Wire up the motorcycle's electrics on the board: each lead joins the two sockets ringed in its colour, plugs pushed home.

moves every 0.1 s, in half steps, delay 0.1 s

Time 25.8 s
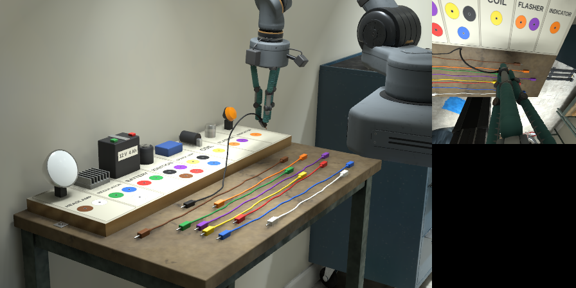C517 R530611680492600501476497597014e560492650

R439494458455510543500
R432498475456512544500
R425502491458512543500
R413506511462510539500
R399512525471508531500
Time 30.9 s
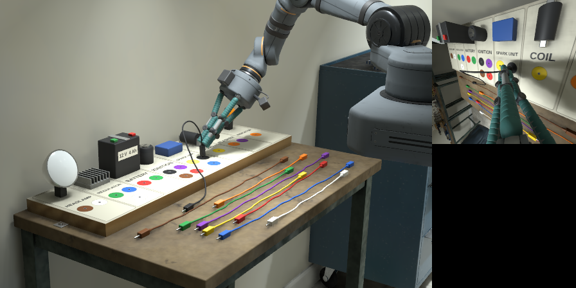C517 R493627678445573460480534592007e556530674

R500526500
R499532499
R499532499
R497528497
R497530497
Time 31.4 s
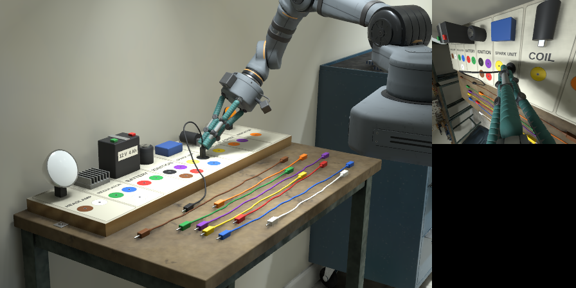C517 R494629678443572460479535591007e556533676

R497526497
R497514497
R497502497
R497498497
hold
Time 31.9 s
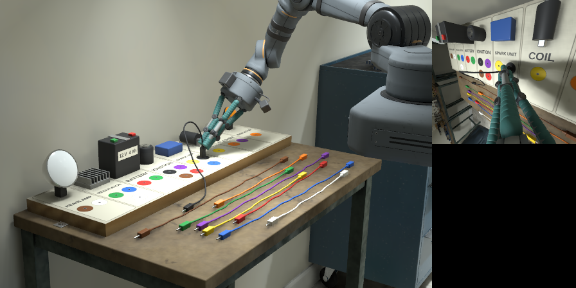C517 R494629678444573460479534592007e556532675

hold
R499498499499500501516
hold
hold
hold
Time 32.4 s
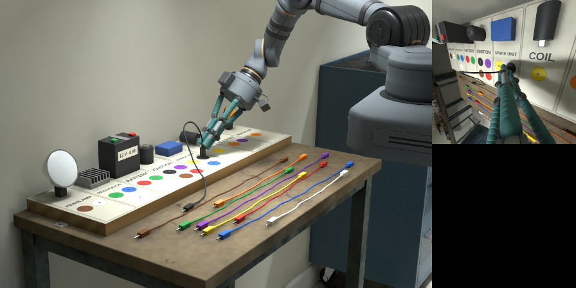C517 R493628678445573460480535592012e556531675

R499502501
R500496503
R507474507
R515448514499500499500
R524418518494500490500
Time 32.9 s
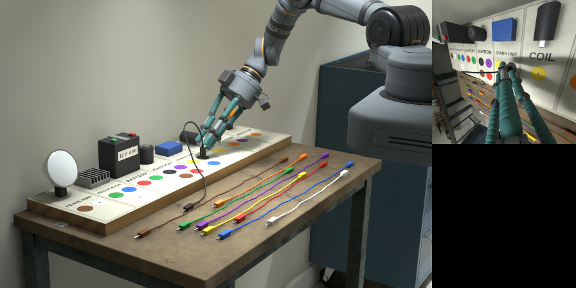C517 R494626679445573460480535592023e557530675

R530398519486500481500
R527394500477502475500
R520408474475502472500
R501448432475500469500
R485492399475500469500
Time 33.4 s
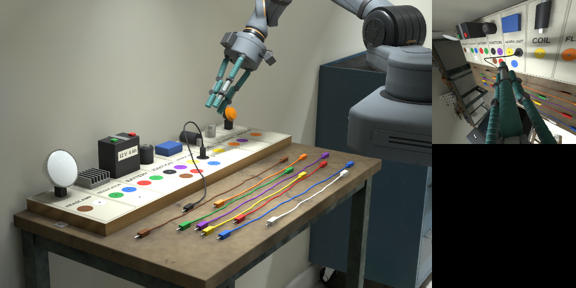C517 R500602680456575451488549586023e559517672

R474526384472502469500
R474544389473502470500
R476556395473500470500
R477562402476500473500
R478560415484502479500
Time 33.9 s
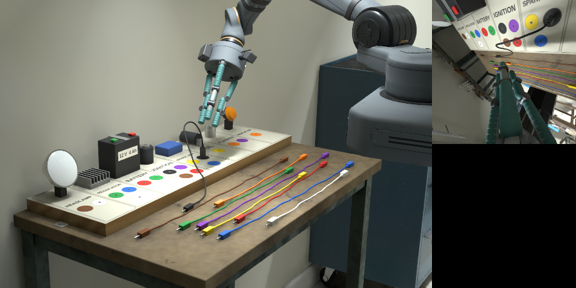C517 R495608652476571433506569572023e543521665

R483556427491502487500
R489544446495500494500
R492534461
R495518480
hold
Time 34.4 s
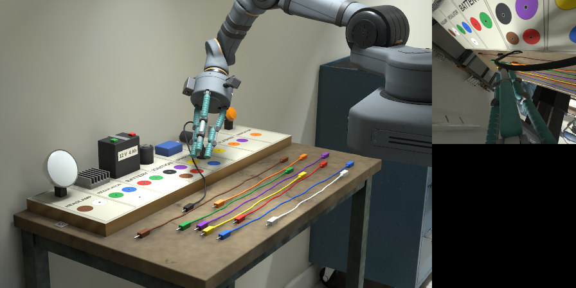C517 R490621634484566427515575565023e532530661

hold
R501500501
R500502497500502500500
R498508480499506501500
R497516460494512502500
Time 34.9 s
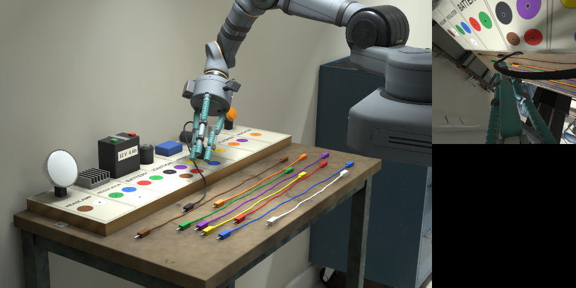C517 R490622633483567427515575565023e532530660

R495524446493520504500
R493530442490526504500
R493532442490526504500e503518489
R492536443490526504500e495528488
R492540449494518502500e487530482
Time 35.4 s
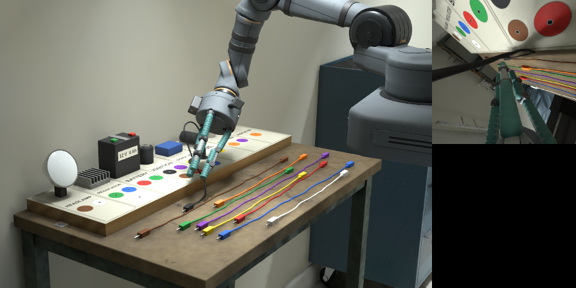C517 R488629619468560427524580555023e531531658

R490544456499508501500e477532480
R489540467
R491532475
R495522488
R499514493500500500476
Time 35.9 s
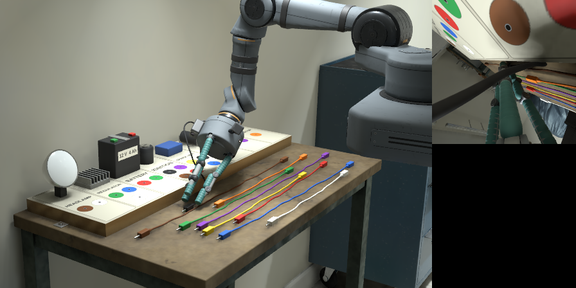C517 R486639609462558428527582551023e527540654

hold
R499502499
hold
hold
hold
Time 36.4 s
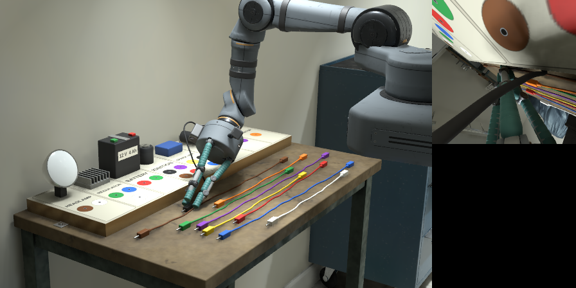C517 R486641608462558428527582551015e526541653

hold
hold
hold
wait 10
R500478500501500499500
R501452501505498493500
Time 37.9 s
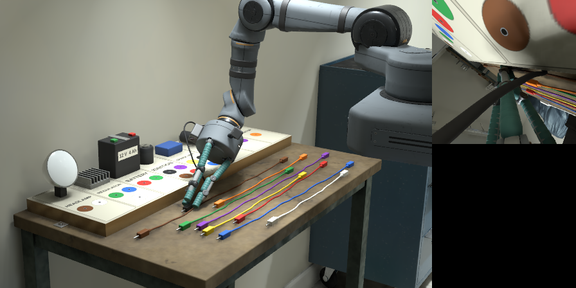C517 R486641608462558428527582551014e526541653

R502432506512494481500
R504424510522488467500
R506424519531482462500
R508428527536476462500
R516438536540474467500
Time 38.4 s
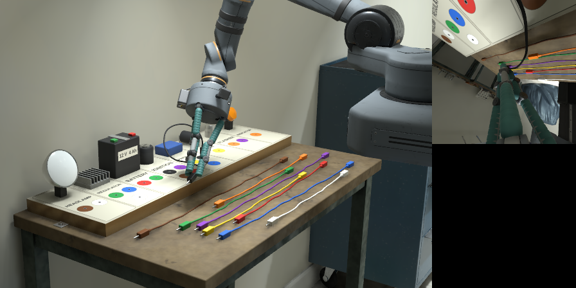C517 R487622611483577438538563568014e525517644

R521450545544474471500
R518464551548474476500
R513476553551472482500
R498486552553472487500
R484492549554474492500
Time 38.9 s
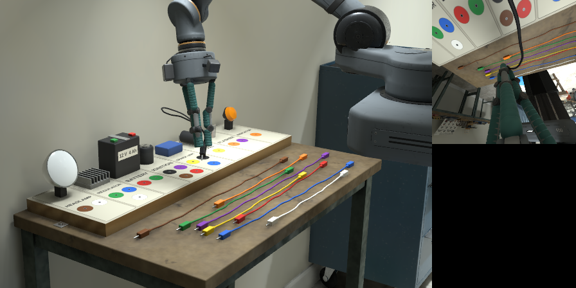C517 R492611623512596475529521594014e523501628

R475496544558476496500
R467498538558478502500
R464498532558480505500
R464502529558482508500
R457508533557486510500
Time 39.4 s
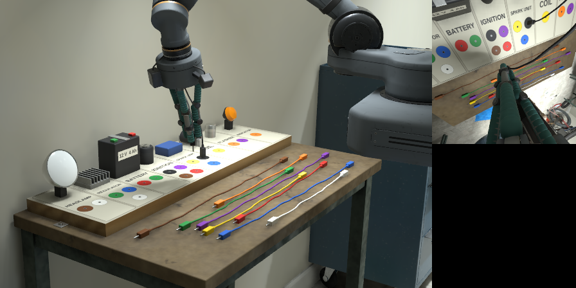C517 R485610634513595527510471595014e518499611

R450512537552488510500
R447524542532492506500
R451536544512496505500
R473542532
R489536515
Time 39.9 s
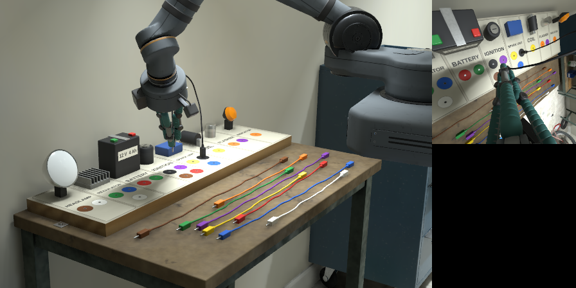C517 R473616644506584554507445584014e508509602

R497522503
hold
hold
hold
hold
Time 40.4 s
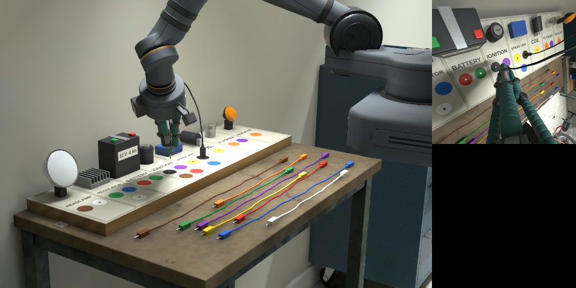C517 R472620644505584554507445584014e506513603

hold
R492508497502500496500
R486518494502502493500
R490524495
R496526498
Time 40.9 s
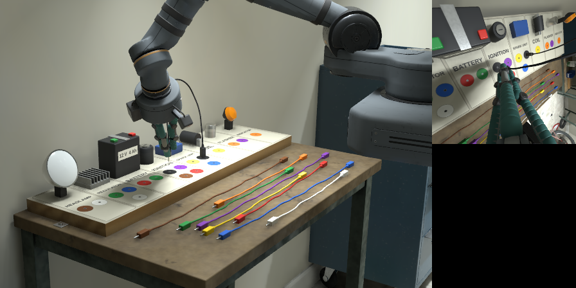C517 R470622644508583555506445583014e503516602

R501522501
R501520501
R500516500
R499510499
R500506500
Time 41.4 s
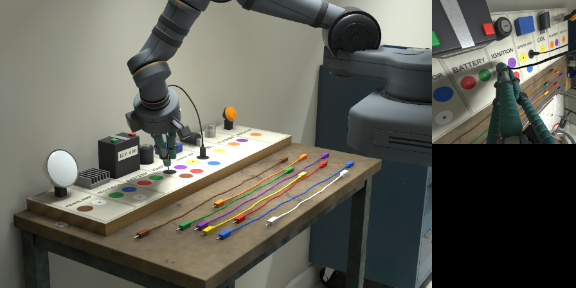C517 R470628644508583555506445583014e501520602

R500506500
R500506500
hold
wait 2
R500500500
R501494499
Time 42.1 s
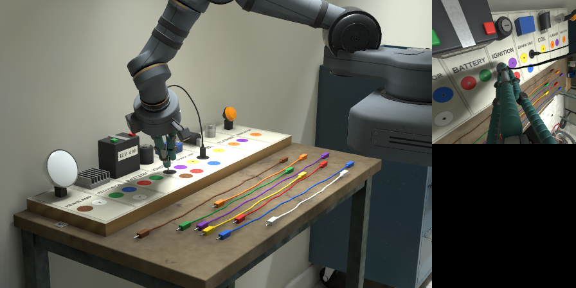C517 R470628644508583555506444583014e501521602

R503492500497498500500
R506496500
R507502502499498499500
R503508500
R500512500
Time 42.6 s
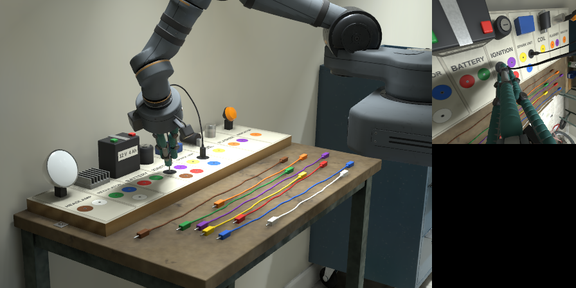C517 R471627644507584554505445584014e502520603

R499514499
hold
R501506499
hold
hold
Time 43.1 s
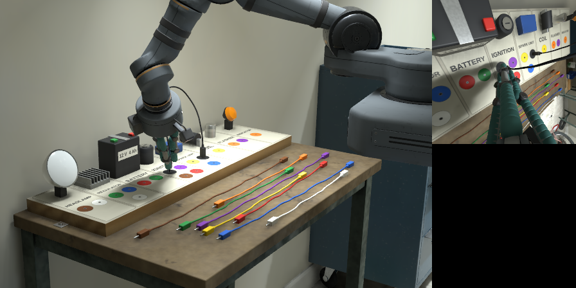C517 R471629644507583555504445583014e501521602

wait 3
R500510500499502499500
R500516500
R501520499
R503520500
R501524501
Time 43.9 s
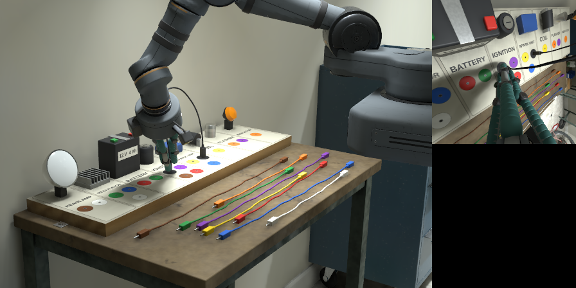C517 R471631644508583555505444583014e500523602

R503528503496502498500
hold
hold
R503508503
R503498503496500498510
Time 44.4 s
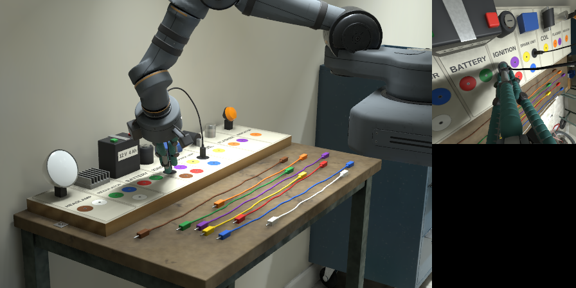C517 R471632643508583556505444582014e500524602

R501496501496500498509
hold
hold
hold
hold
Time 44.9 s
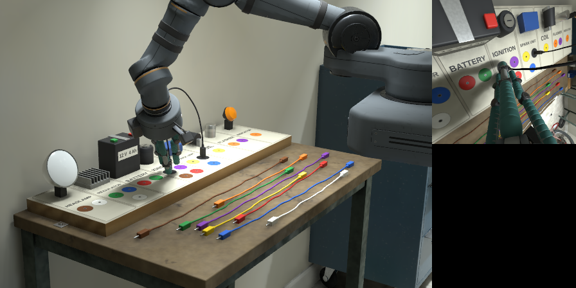C517 R471631644508584554505446584023e500523602

hold
hold
R501494501500500500497
R501488504
R501484507
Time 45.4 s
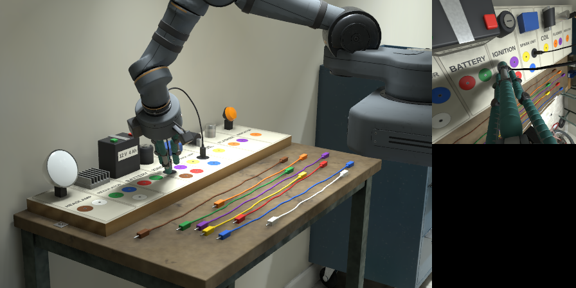C517 R471631644508584554505446584023e501522603

R502484509
R502488509
R501492507500500500480
R501498504
hold
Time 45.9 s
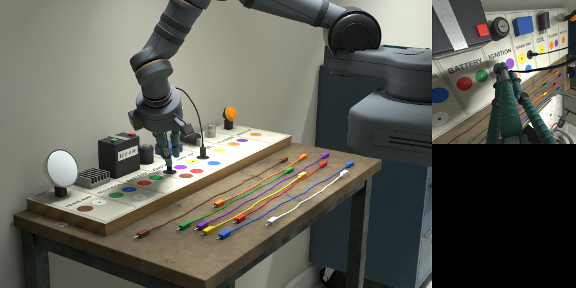C517 R472627646508584554505446584017e502520604

hold
hold
hold
R500504500
R501510501
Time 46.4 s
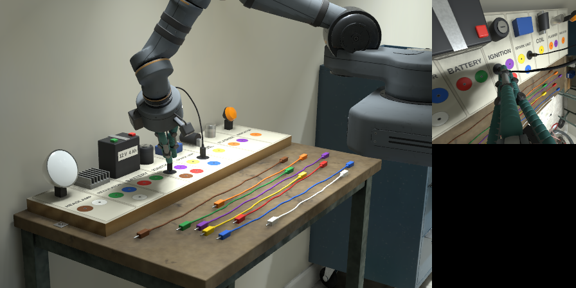C517 R471627646508584554505446584006e502519604

R501520501
R501526501
R501532501
R500530503
R501530501
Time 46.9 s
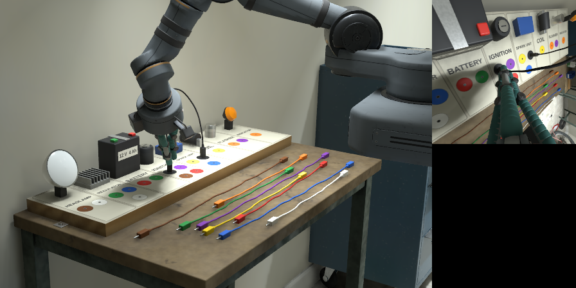C517 R471628646508583555505444583006e501521604

R501532501
R503530503
R503516503
R503504503
R503500503
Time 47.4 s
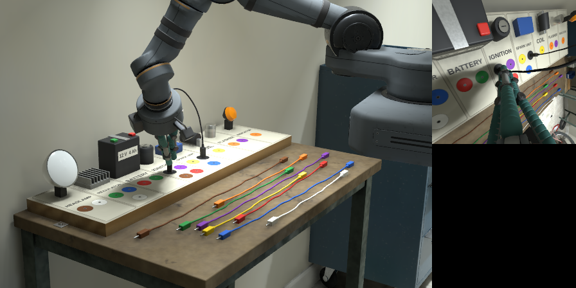C517 R471628646507583555505444583006e501521603

hold
hold
hold
hold
hold
R501500501501502499517
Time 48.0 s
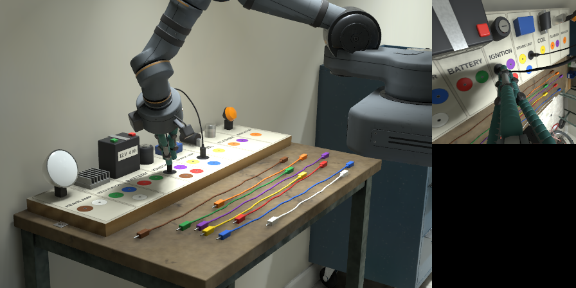C517 R471628646508584554505446584006e502520604

hold
R500502500500500500500
hold
R500502500
hold
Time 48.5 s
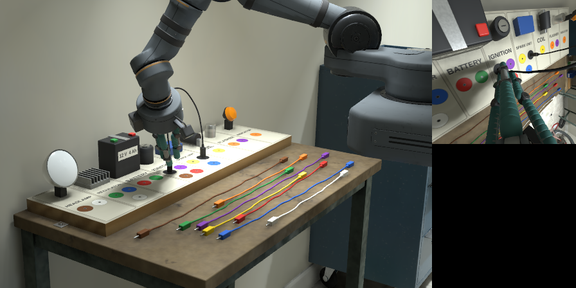C517 R472628646508584554505446584022e502520604

hold
hold
R500502500
hold
R499498499
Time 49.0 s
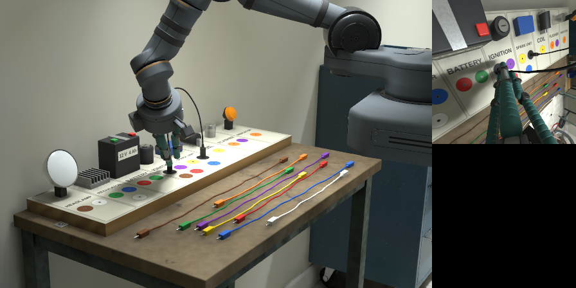C517 R472628646508584554505446584022e502520604

R499474493
R498446483501500499500
R500414473503498492500
R506394473504496483500
R531396486504492475500
